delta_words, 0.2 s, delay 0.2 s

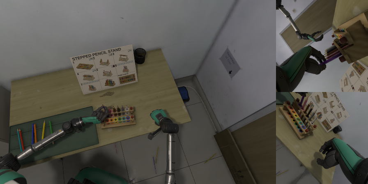R 115 1037 316, 10 99 7, -50 -1 87, 24, tips 15 27 124, 21 66 125, 4 66 126, -13 67 122, -28 69 110. L -200 1009 382, 47 6 88, -88 4 47, 6, tips 15 -36 124, 24 -57 126, 6 -57 126, -10 -43 56, -22 -42 51. Base. Camera 1937, 1 90 44, 100 -1 0

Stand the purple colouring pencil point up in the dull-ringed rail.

R right 0 open 1t500500500i500500500r500499500l500500500 L right 1 down 43 away 1 tipleft 2 close 6t501491497i498504499m500505498r500501500l500500500 B500500500
